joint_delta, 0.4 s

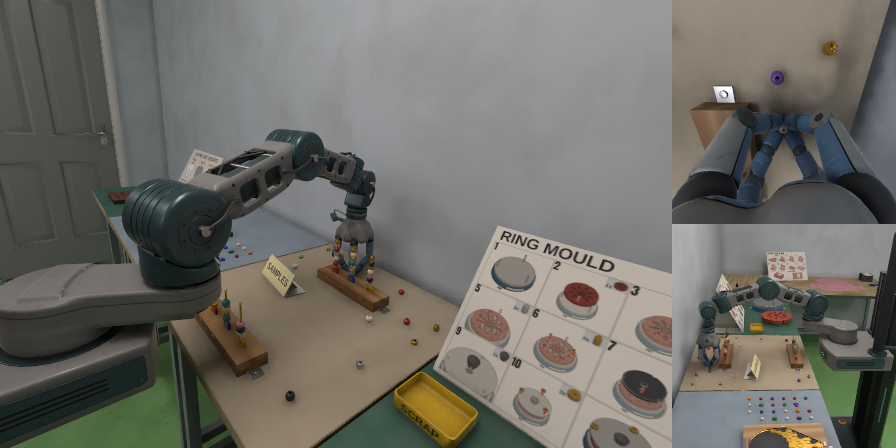R joints 26 -41 64 51 0 65 60, 718 64 18, 0 0 -100, 71 -70 0, 11, tips 0 -15 157, 15 0 158, 0 15 158, -15 0 158. Torso joints 572. Base. Camera 79 -560 442, 64 71 -31, 76 -65 7

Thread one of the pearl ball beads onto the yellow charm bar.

R499501434510500556482489t500504498i494500497m500494497r507500496 B500500500
